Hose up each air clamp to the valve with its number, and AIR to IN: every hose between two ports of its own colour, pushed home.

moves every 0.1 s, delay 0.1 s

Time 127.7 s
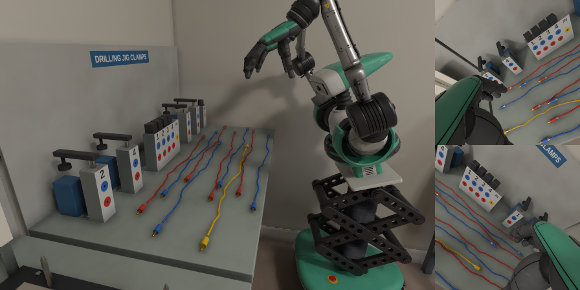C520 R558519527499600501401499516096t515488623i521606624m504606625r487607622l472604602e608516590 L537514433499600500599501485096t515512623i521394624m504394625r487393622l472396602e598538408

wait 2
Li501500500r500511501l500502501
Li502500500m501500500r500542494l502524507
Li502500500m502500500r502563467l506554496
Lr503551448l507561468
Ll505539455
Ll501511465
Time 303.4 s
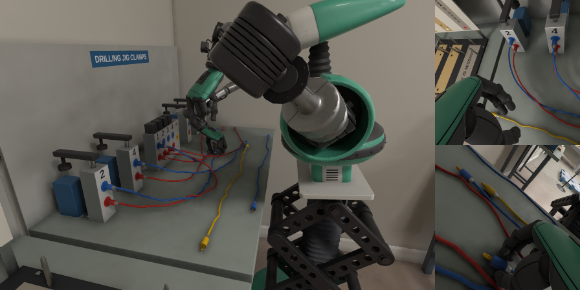C520 R498610524503600509600497493019t516529624i524564625m507564625r490540566l478540559e539530548 L493544423519596519584474548025t515473624i524434625m506433625r490460566l478461560e514500341

Rt499504500i500495500
Rt499504500i500495500m500495500
Rt499500500i499500500m500495500
Rm500495500
R501499500t500506498i499496499m500498499
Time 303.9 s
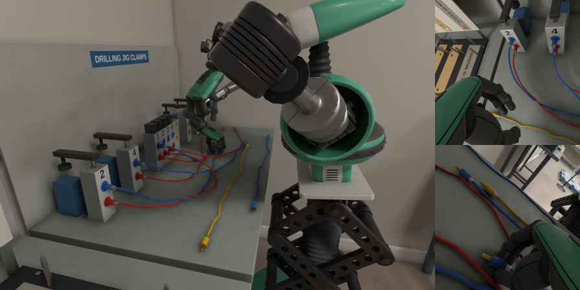C520 R498610524503600509600497493012t516531625i524559626m507557625r490540566l478540559e539530548 L493544423519596519584474548025t515473624i524434625m506433625r490460566l478461560e514500341

R500494500t501518495i499490497m499495497r500500498l501500498
R500486500t502528489i498486495m499491494r500500497
R500480500t503526490m499490494l501500497
R501485500m499489494r500500497
R501494500i498486495r500500497l500500498
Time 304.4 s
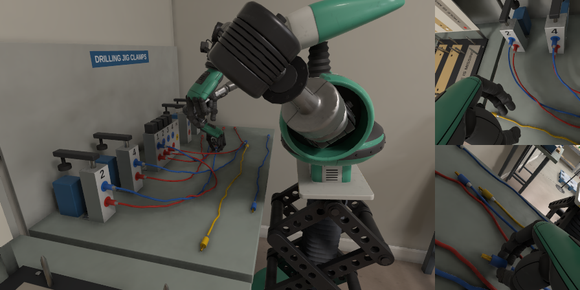C520 R498605524504600509600497493009t515534624i524558626m506557625r490540563l479540557e540528549 L493544423519596519584474548025t515473624i524434625m506433625r490460566l478461560e514500341

R500499500t503525490r500500497l500500498
Rt503526489m499488494r500500497l500500498
R500499500501500500500t503527489i496485494m499487494l500501498
R500498498506500499500r500501497l500501498
R500497497512500499500t504528489l500501498
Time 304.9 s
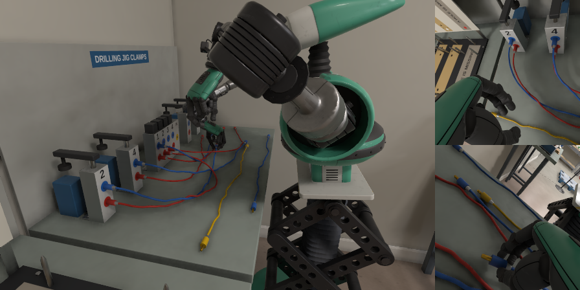C520 R498604524504599510600497493009t515534624i524558626m505557625r490540559l479540554e541527549 L493544423519596519584474548025t515473624i524434625m506433625r490460566l478461560e514500341

R499497496516500499500t504528488l500501498
R499497496517500499500i498484493r499501499
R499497497516500498500
R499495497515499498500
R498491495512496499500i498484494r500501499
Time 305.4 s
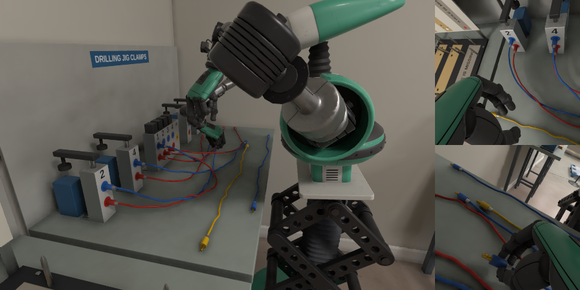C520 R498602524505594535600497492008t515534624i523558626m505557625r490542557l478541551e534525543 L493544423519596519584474548025t515473624i524434625m506433625r490460566l478461560e514500341

R497486492508492501500
R495484490502488503500
R494484489497484503500
R494486489495482503500
R493487488495482503500e503487499
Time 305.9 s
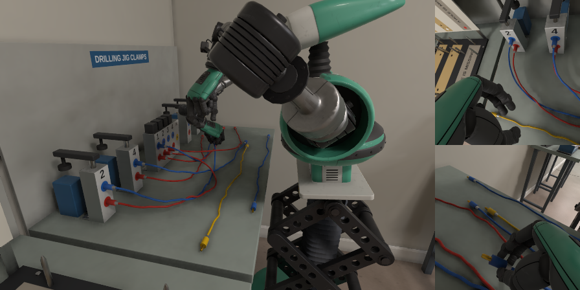C520 R495595520496589544600500509008t515534624i524558626m505557625r490542556l478541551e532521539 L493544423519596519584474548025t515473624i524434625m506433625r490460566l478461560e514500341

R492489487494483503500e502487499
R491490486494482504500
R491493485494482504500
R490496485495482504500
R490498485495482503500
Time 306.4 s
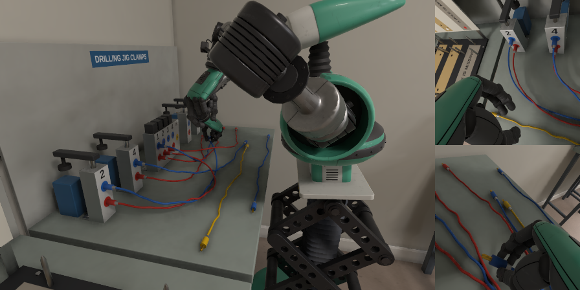C520 R491590512477592531591509540008t515534624i524558626m505557625r490542556l478541551e533516539 L493544423519596519584474548025t515473624i524434625m506433625r490460566l478461560e514500341

R490498484494482503500
R491497484494482503500
R491496484494483504500
R492496484494482504500
R492496485495482504500
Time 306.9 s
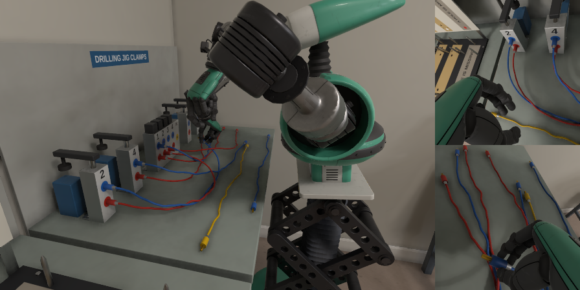C520 R485589503465593512573519566008t514534624i524558626m505557625r490542556l478541551e534514539 L493544423519596519584474548025t515473624i524434625m506433625r490460566l478461560e514500341

R491495485495482504500
R490494485494482503500
R489493486494482503500
R488493487494483504500
R486494489494483504500
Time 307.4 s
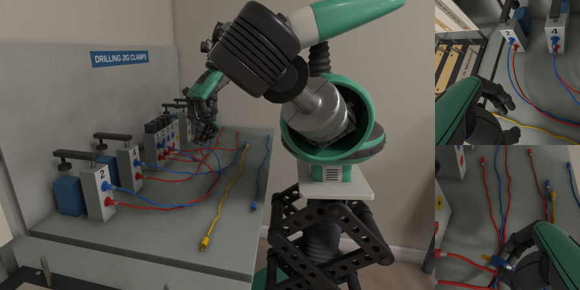C520 R480586494459591490546530584008t514534624i524558626m505557625r490542556l478541551e536513541 L493544423519596519584474548025t515473624i524434625m506433625r490460566l478461560e514500341

R483496491495483504500
R475501495496487503500e498500498
R467505500497492501500e492502493
R466507504499496501500e489507492
R472508506e489510493
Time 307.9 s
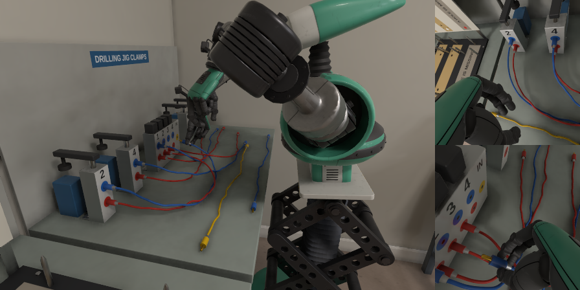C520 R469586490460587472522539589008t514534624i524558626m505557625r490542556l478541551e536514541 L493544423519596519584474548025t515473624i524434625m506433625r490460566l478461560e514500341

R484505504e494504495
hold
hold
hold
hold
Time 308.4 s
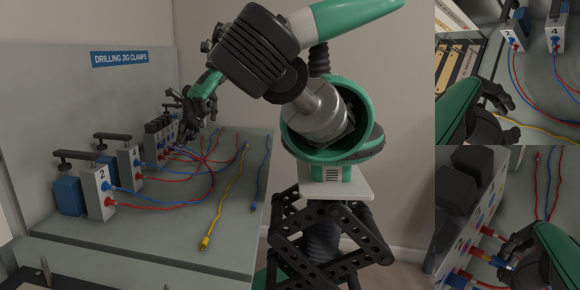C520 R461588491460587471521539590008t514534624i524558626m505557625r490542556l478541551e533516538 L493544423519596519584474548025t515473624i524434625m506433625r490460566l478461560e514500341

hold
R494501503
R487502506
R486502506
R488501504
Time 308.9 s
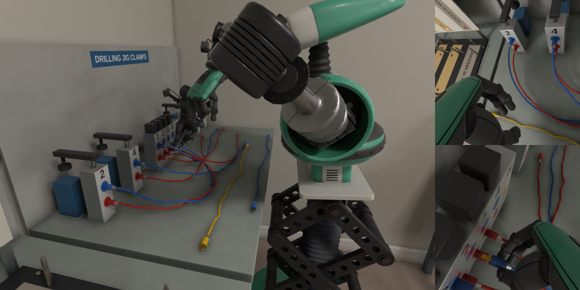C520 R458589492460587472521539590008t514534624i524558626m505557625r490542556l478541551e532517538 L493544423519596519584474548025t515473624i524434625m506433625r490460566l478461560e514500341

R491499502
R494499501
R496499501
R497500501
hold
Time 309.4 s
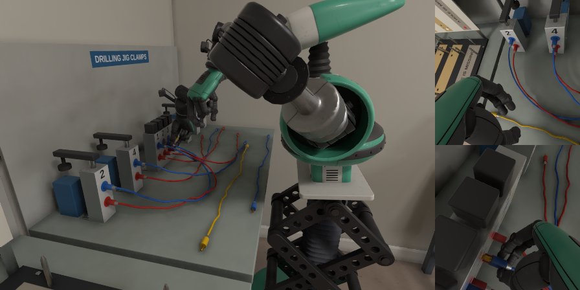C520 R454588493460587472521539590008t514534624i524558626m505557625r490542556l478541551e531518536 L493544423519596519584474548025t515473624i524434625m506433625r490460566l478461560e514500341

hold
hold
R497497501498501493500
R495494501496501485500
R492493501495501482500t505529488m500486493r500501500
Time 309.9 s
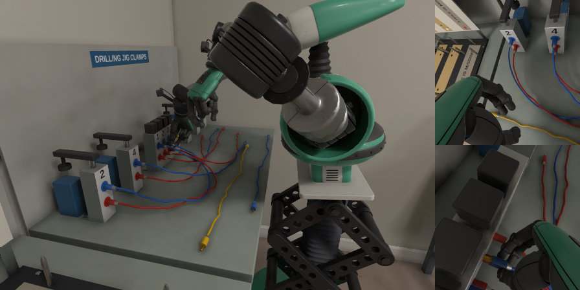C520 R453588493465589470524539589008t513534624i524557626m505557626r490542556l478541551e530518535 L493544423519596519584474548025t515473624i524434625m506433625r490460566l478461560e514500341

R491493502495502483500
R493495501496501490500
hold
R496499500500500500500
hold
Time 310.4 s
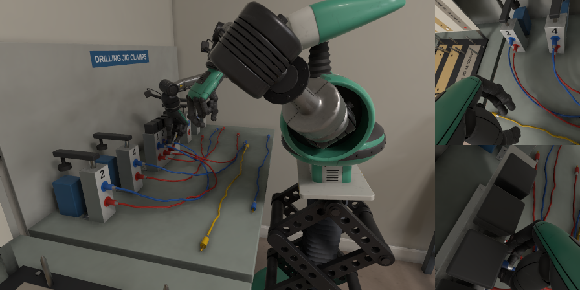C520 R452586494483592466533538586008t512534624i524558626m504558626r490543556l478541551e525520529 L494544423519596519584474548025t515473624i524434625m506433625r490460566l478461560e514500341

hold
R493498500500503500500t507532486i496482493m501483491
R490497500499506499500t507537482i495480491m501481489
R487497499499508499500t507537481i495479491m500480489
R486497499499509500500t508537481i498477490
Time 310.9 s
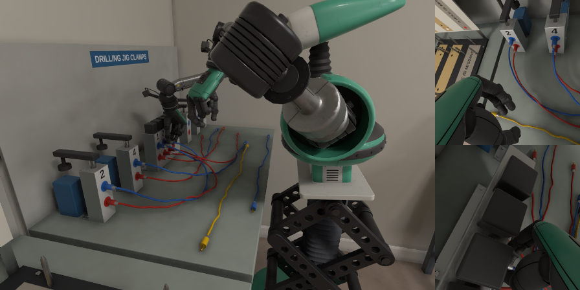C520 R451585493483593466539538584008t511535624i518559626m505558626r490543556l478541551e524520527 L494544423519596519584474548025t515473624i524434625m506433625r490460566l478461560e514500341

R485497500t510537481
R484497501500501503500
R484498503501494506500
R487499505502488507500
R489497506502485508500
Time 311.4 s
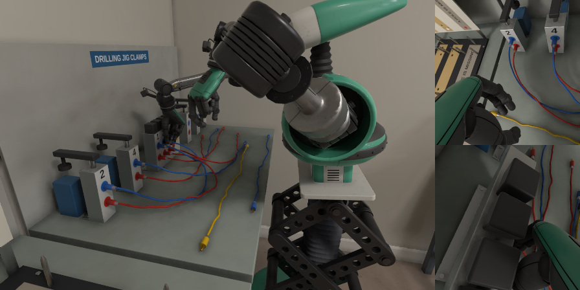C520 R449585493482593467541538583007t510539622i523560627m505561627r490543556l478541551e522522524 L494544423519596519584474548025t515473624i524434625m506433625r490460566l478461560e514500341

R489497507502487508500
R488497506501494505500
R488496505500501502500
R494497504500504500500
R499499502500504499500
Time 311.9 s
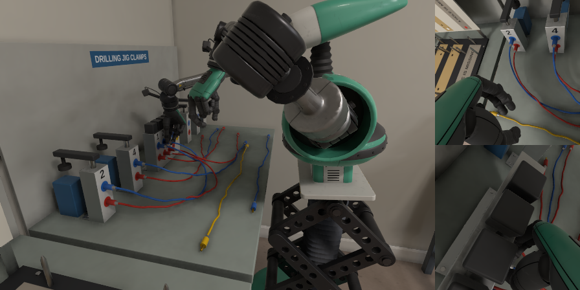C520 R449585493482592465527539588007t512537623i523561627m505559627r490543556l478541551e524520527 L494544423519596519584474548025t515473624i524434625m506433625r490460566l478461560e514500341

R502500501500504498500
R503500500500503498500m499477487
R503500500500502499500
hold
hold
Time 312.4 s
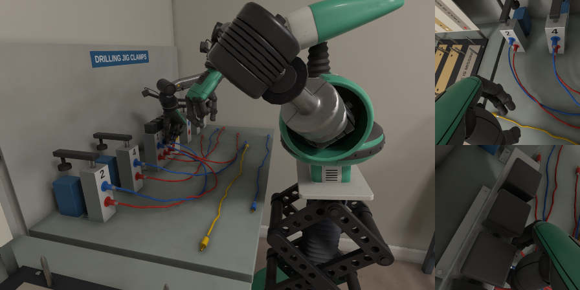C520 R450586493482592466533538586007t514537623i524560627m508559627r490543556l478541551e524520527 L493544423519596519584474548025t515473624i524434625m506433625r490460566l478461560e514500341

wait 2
Rt504527488i496483492m497484491r500499502l500500501
Rt502507497i498496497m498497496r500496504l501498505
Rt501492501i500506499m499507499r500498508
Rt502490501i500507499m500508499r500499507l501498506
Rt501490501i500507500m500508500
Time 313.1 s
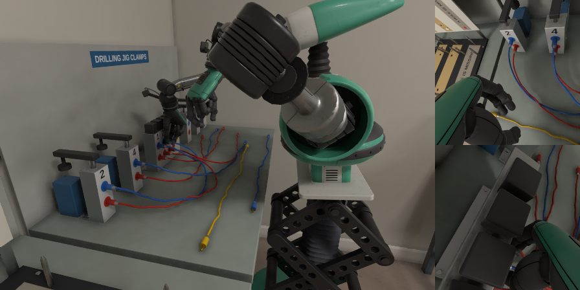C520 R450586494482592466533538586014t515533624i524562625m506562625r490540562l479539556e524520528 L493544423519596519584474548025t515473624i524434625m506433625r490460566l478461560e514500341

Rt500495501i500503500m500503500r500500502
Rt500499500r500500501l500500501
R500500500t500501500m500499500r500500501l500500501
hold
R501498500
R502493500
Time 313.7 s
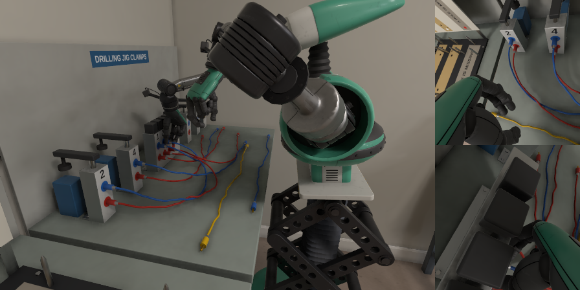C520 R451586494482592466533538586025t515527624i524567625m506567625r490540566l479539559e524520528 L493544423519596519584474548025t515473624i524434625m506433625r490460566l478461560e514500341

R505486499
R513480496
R521479494e511484510
R531483491 Le499500501
R538488490
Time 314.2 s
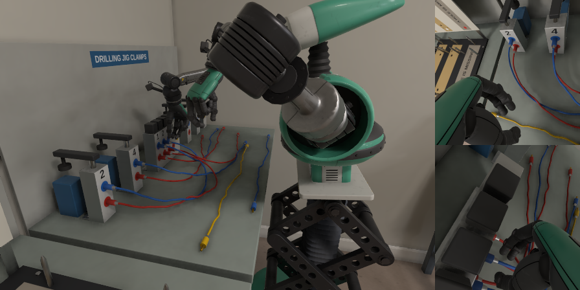C520 R456579492482592466533538586025t515527624i524567625m506567625r490540566l479539559e527516531 L493544423519596519584474548025t515473624i524434625m506433625r490460566l478461560e514500341

R542494489
R537492489e516489513
R524496493
R510498497
hold
